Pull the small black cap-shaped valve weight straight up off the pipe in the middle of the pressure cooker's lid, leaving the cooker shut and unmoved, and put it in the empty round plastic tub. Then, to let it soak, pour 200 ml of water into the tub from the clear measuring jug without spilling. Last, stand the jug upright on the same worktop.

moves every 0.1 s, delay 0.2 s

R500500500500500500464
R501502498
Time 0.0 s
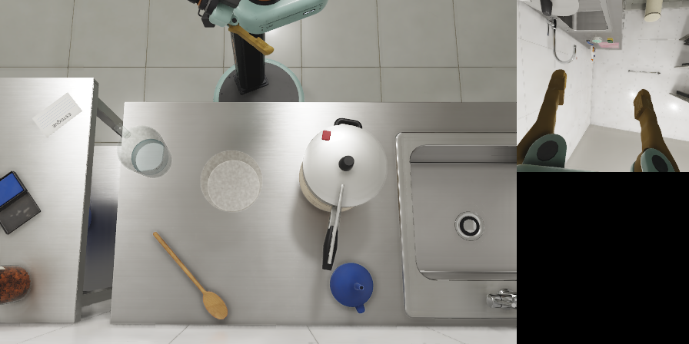C579 R508702361591537480528483594100e492667405

R503505495500502501500
R507509489501504503500
R511514482501505505500
R516520475501507506500
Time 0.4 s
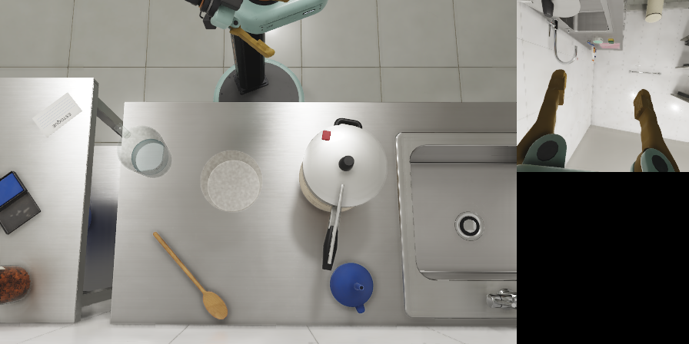C579 R509704359590538478530483594100e492667405

R520525469501509507500
R522528465501511508500
R522530463501511509500
R522530463501512509500
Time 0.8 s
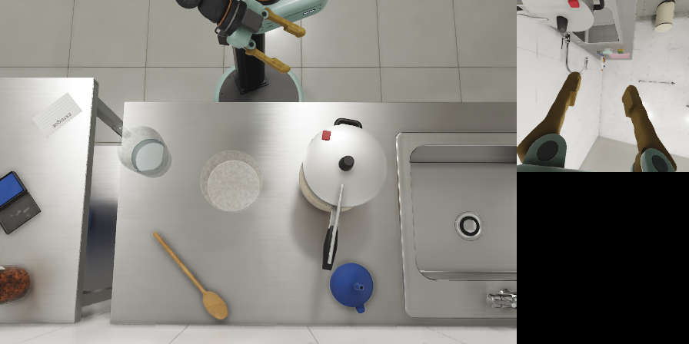C579 R517713348584546470540484590064e494666404

R522530463501512509500
R523530463501512509500
R523530463500512510500
R522530464500512509500
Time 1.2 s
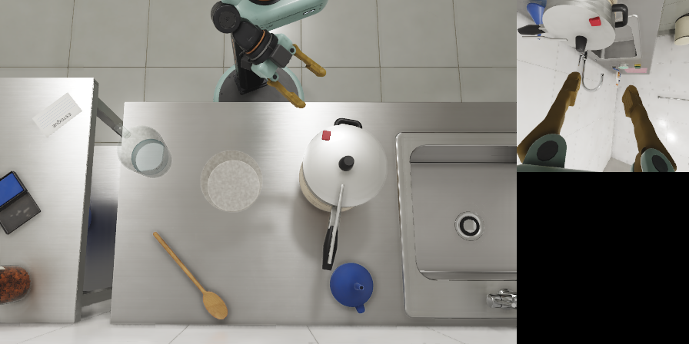C579 R527726333572557460555488582064e496667400

R521529465501511509500
R519526468501510508500
R516521473500509506500
R512515480500507504500
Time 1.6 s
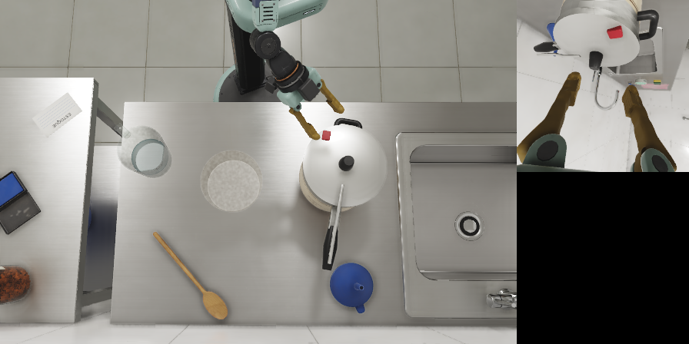C579 R536738319557566451568495573064e500670391

R508510487500505503500
R504505493
R501501497499501501500
hold
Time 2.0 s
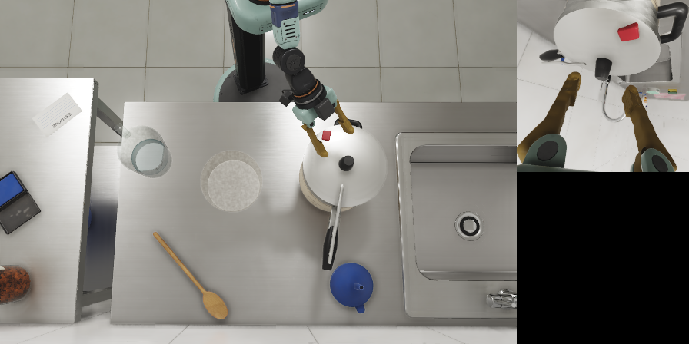C579 R541745311548569447574499567064e505674384

hold
R500500500
hold
hold
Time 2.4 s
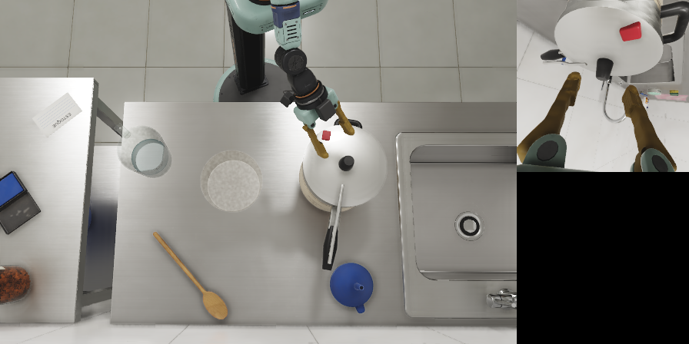C579 R541745311548569446575500567064e506674384

R503505497500500500494
R506510493
R510517488
R514523484
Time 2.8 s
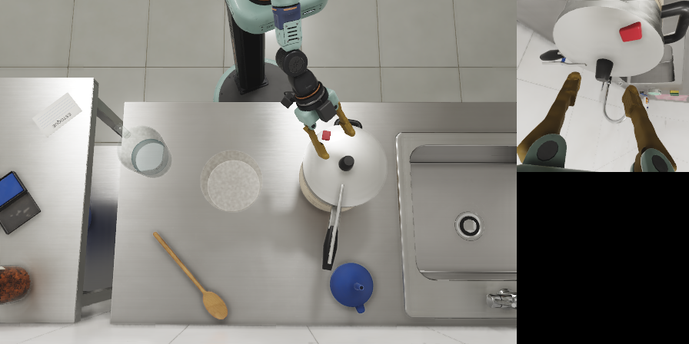C579 R542746310548569446575500566064e506675383

R515524483
R513520485
R508513490
R504507495
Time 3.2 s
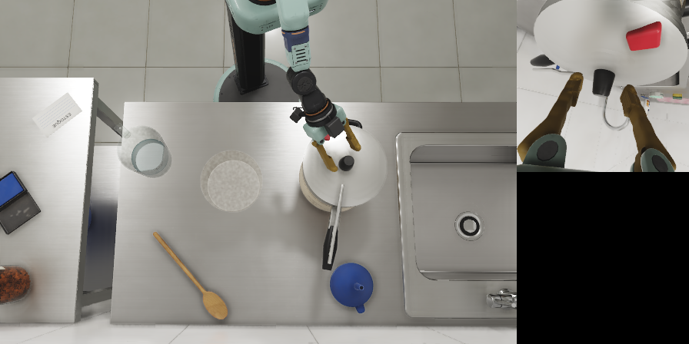C579 R548755304548570446575500567058e509681375

R502502498
hold
hold
R500500500500500500460
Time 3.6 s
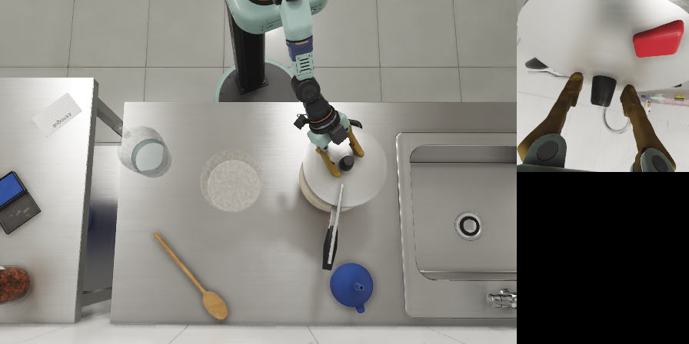C579 R549758302548569446575500566058e511685372

R499500500500500500460
R499500500500500500460
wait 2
R500500500500500500460
R500500500500500500490
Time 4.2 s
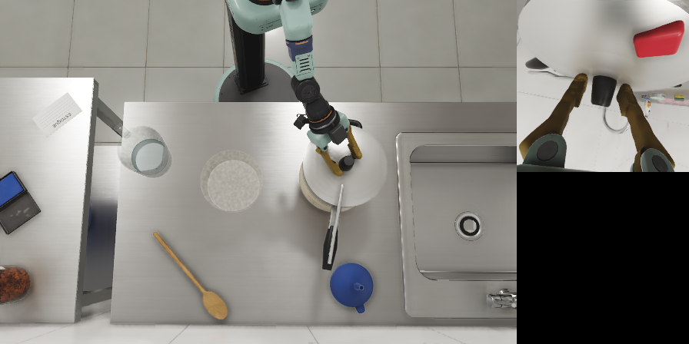C579 R549758302548569446575500566034e511685372

R500500500500500500490
R500500500500500500490
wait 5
R500498500
R500496500
R500490500
R500485500
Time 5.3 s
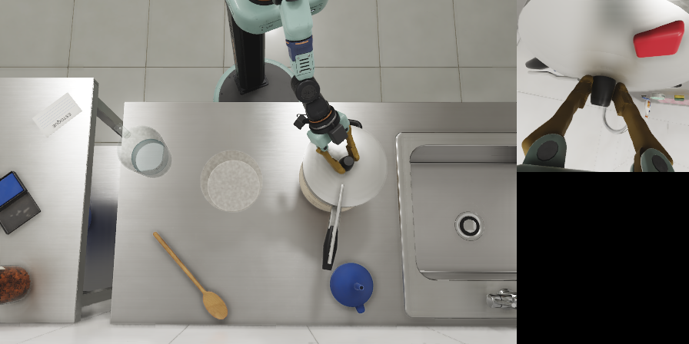C579 R549758302548569446575500566030e511685372

R500482500
R500481500
R500484500
R500488500
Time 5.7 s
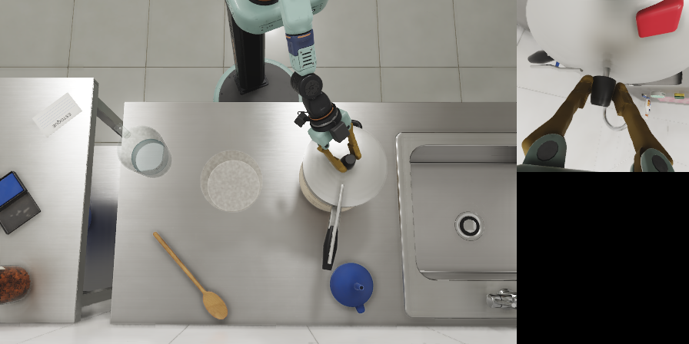C579 R549752302548569446575500566030e511682374

hold
hold
hold
R494499498501501500500
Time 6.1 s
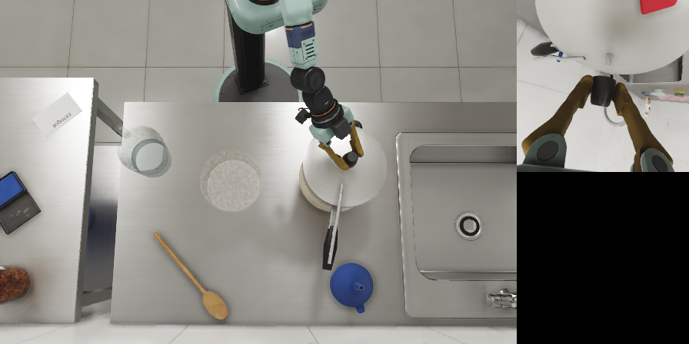C579 R549747302548569446575500566030e510680376

R487499497501503500500
R477500495501505500500
R467500493501507501500
R456500491502509501500
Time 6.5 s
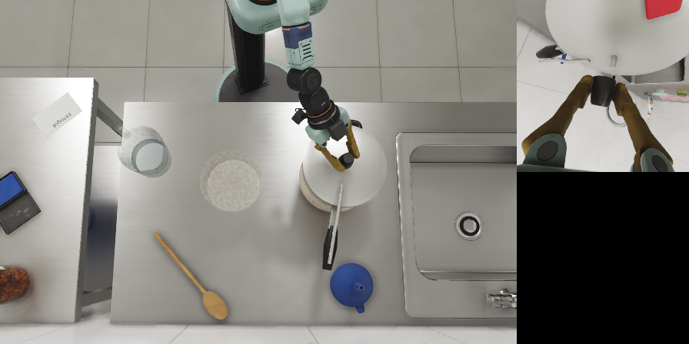C579 R546747301546570446576499564030e509680376

R449501490503511502500
R446505489503512502500
R446509489502513502500
R448516489502513502500
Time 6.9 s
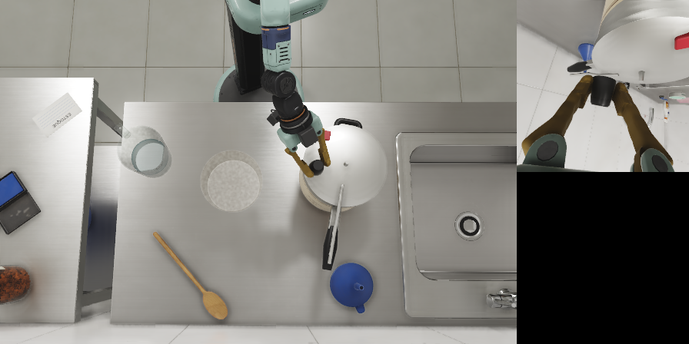C579 R528747297538572442584499554030e503680375

R451522490503513502500
R453529490503513502500
R454533490502513502500
R456535491502513502500
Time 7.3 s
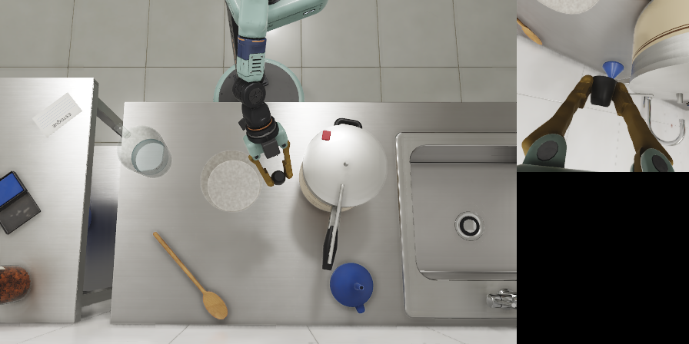C579 R507755292526575439592498538030e497684372

R457535492503512502500
R462531493502511502500
R469525494501509501500
R479517496501507501500
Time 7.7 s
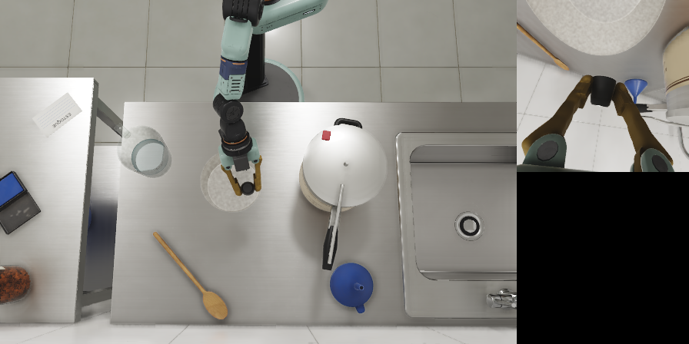C579 R489769288515578439598499522030e490693366

R487511498501504501500
R494505499
R498501500500501500500
hold
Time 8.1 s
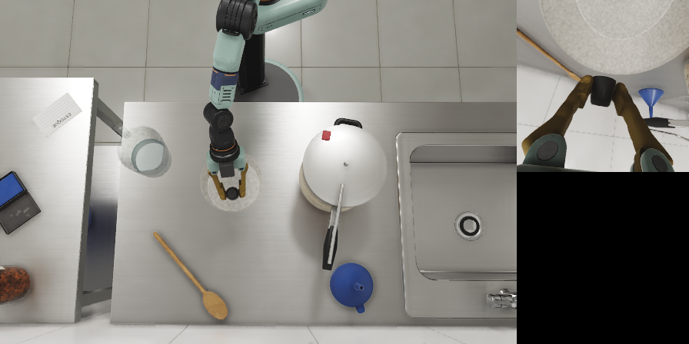C579 R481776286509579439599500514030e487701363

R500500500
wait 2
R500506501
R499514502
R499527502
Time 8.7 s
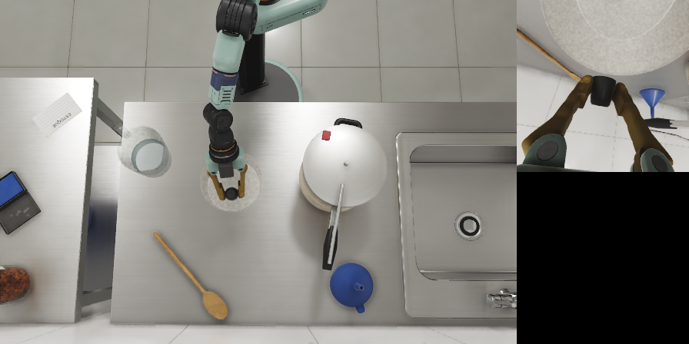C579 R480776286508579439599500513030e487701363

R499538502
R500544501
R500544501
R500536501
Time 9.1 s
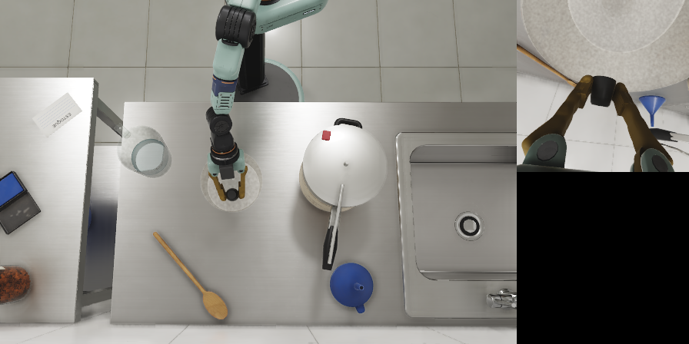C579 R480787287509579439599499513030e486708361

R500526501
R500515500
R500507500
R500502500
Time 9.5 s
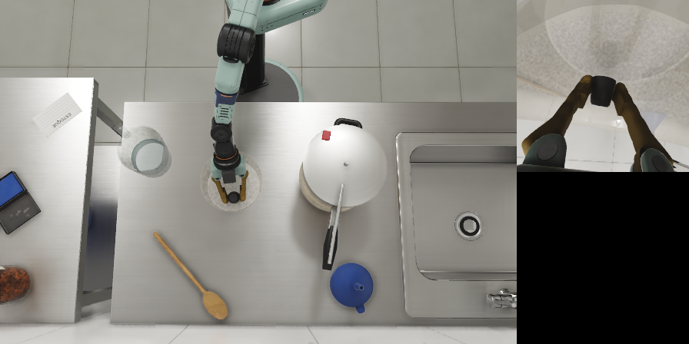C579 R480802287509579439599499513030e485722360

hold
hold
R500500500500500500516
hold
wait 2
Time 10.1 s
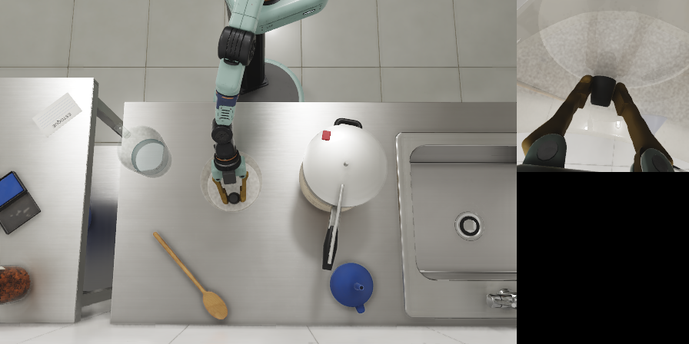C579 R480804287508579439599500513030e485724360

hold
hold
R500499500
R500496500
R500491500
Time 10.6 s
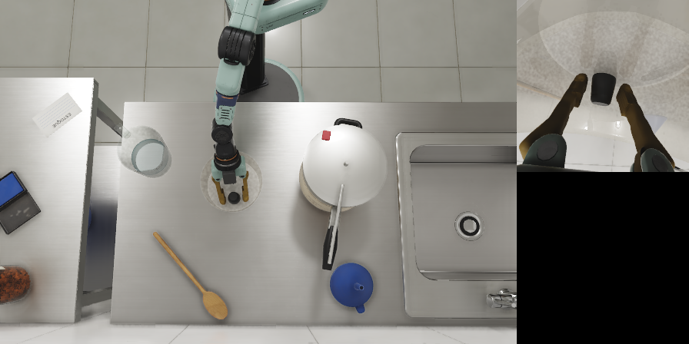C579 R480804287508579439599500513046e485724360

R500481500
R500472501
R499462502500499502500
R496455503500498504491
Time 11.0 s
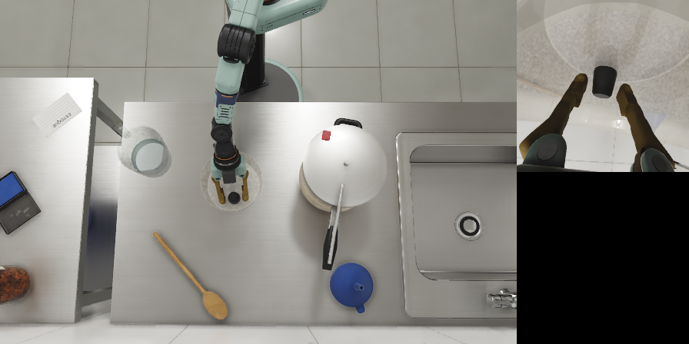C579 R480800287508579439599500513046e485720360

R491454507501495508500
R486457512502492513500
R479462517502488520500
R473467521502485526500
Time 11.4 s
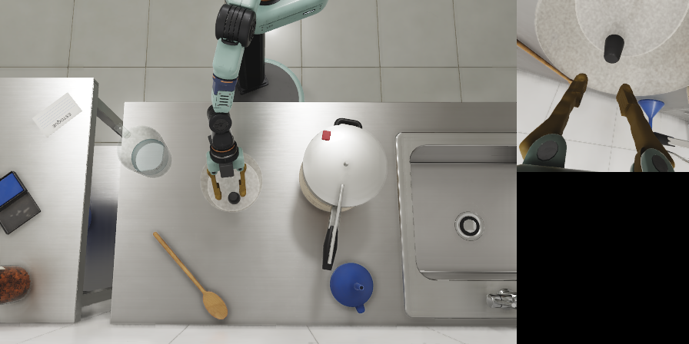C579 R479785288506579439599504515046e486704362

R470471525503483529500
R469473529504481530500
R470476533505480530500
R470480537506480530500
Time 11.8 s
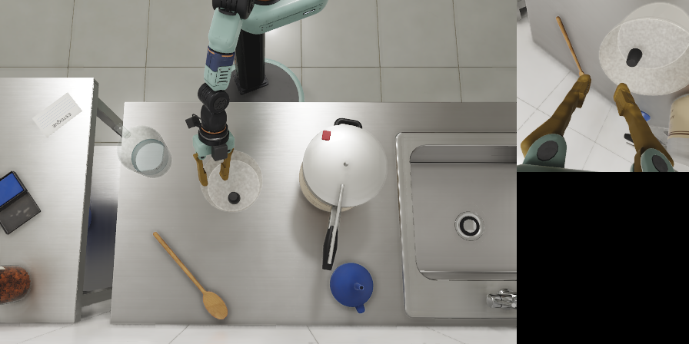C579 R468768296491580441586537536037e486689370

R472485543508480529500
R473489548510480528500
R474491551511480527500
R473492553511480526500
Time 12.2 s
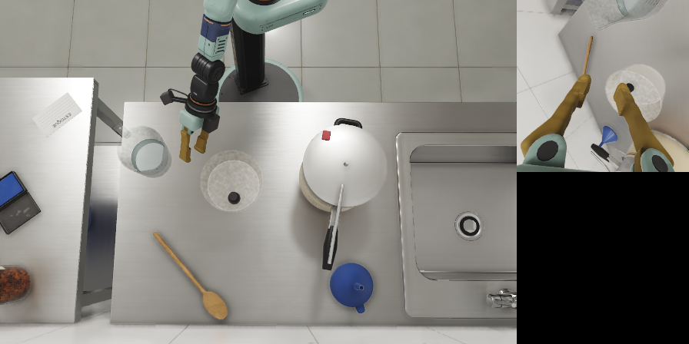C579 R456758311474577441550562560037e486679380

R472495551512481525500
R471498546512482524500
R469507536512482522500
R467517526512481519500
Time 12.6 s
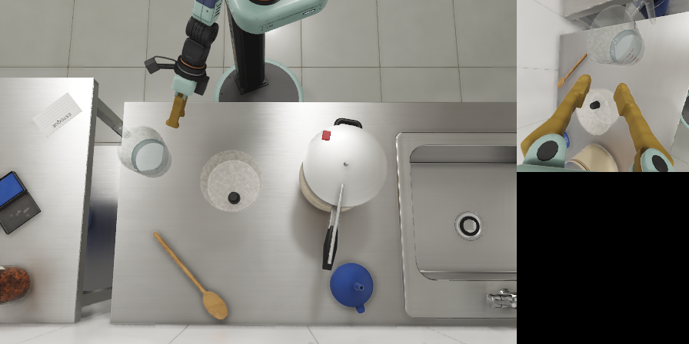C579 R446754331463573443506564577037e486672391

R464528514511479518500
R462535505510478517500
R461539499508477517500
R462540497506477517500
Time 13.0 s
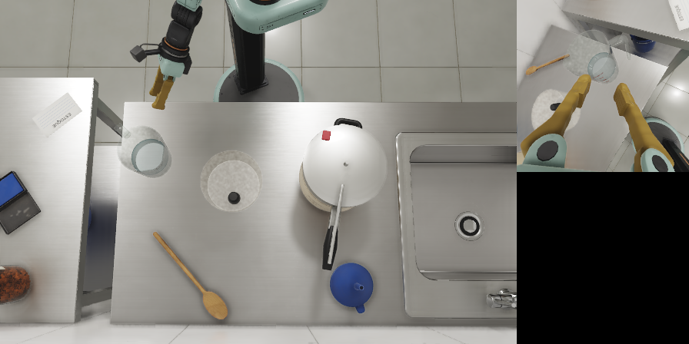C579 R433760342459570442467548581037e476675393

R467536498504480516500
R473529499503483514500
R481521499502488511500
R488514500501492507500
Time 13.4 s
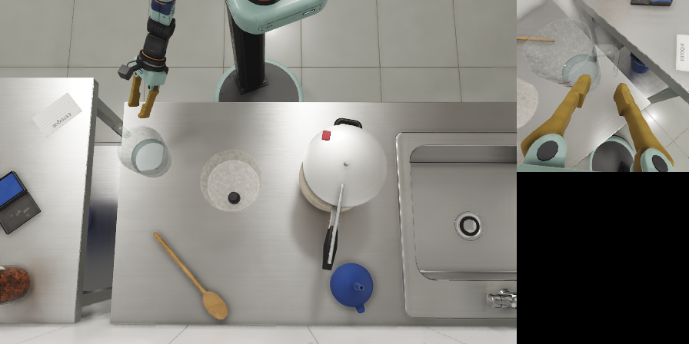C579 R418776341463566435433530568037e459692390

R494507500501496504500
hold
hold
hold
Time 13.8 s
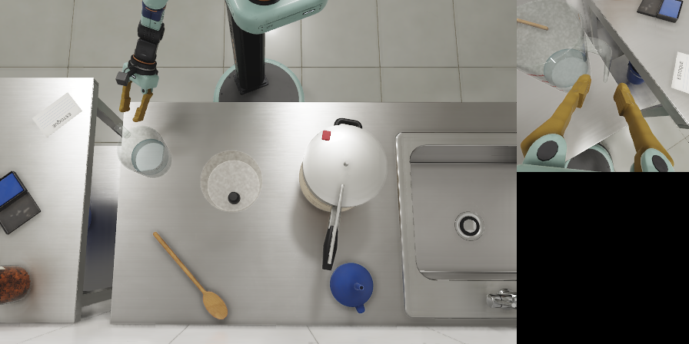C579 R412782340465563431422521559037e454700391

R497503496
R494506491
R490509485
R486512481
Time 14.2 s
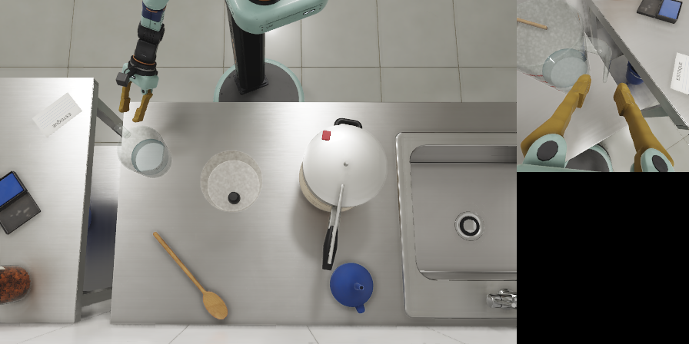C579 R412783340465563431422521559037e454701391

R486512480
R487511483
R491507489
R495504494
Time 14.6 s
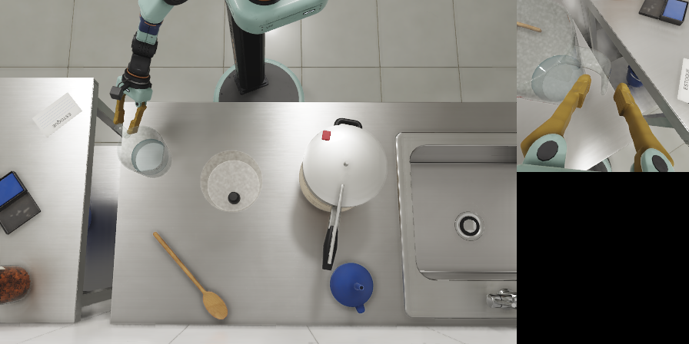C579 R407787333465563431422521559037e453708387

hold
hold
hold
R500500500500500500463
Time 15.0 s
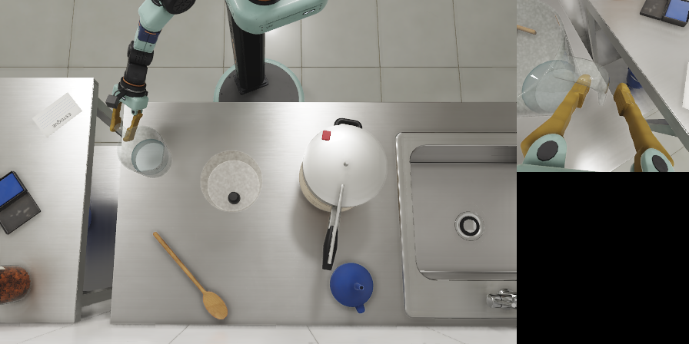C579 R404790329465563431422521559037e453713386

hold
hold
hold
hold
hold
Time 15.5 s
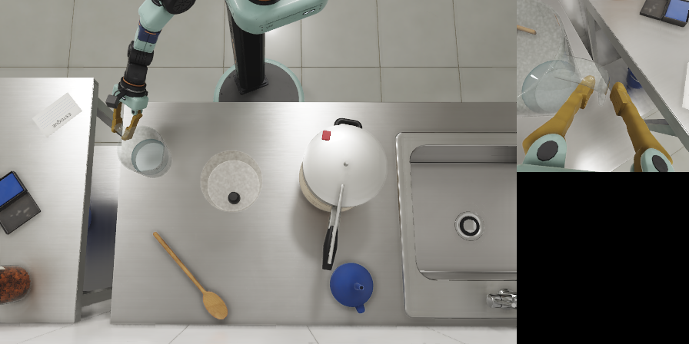C579 R404790329465563431422521559013e453713386

hold
hold
R500499500499501500500
hold
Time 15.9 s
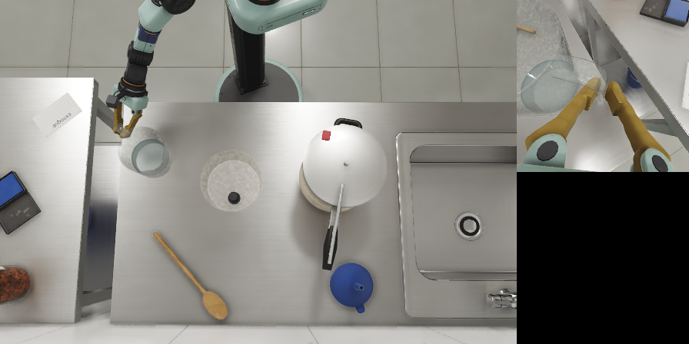C579 R404790329465563431422520559009e453713386

R500497500
R501494500499500499500
R504491502
R508489503499500500500
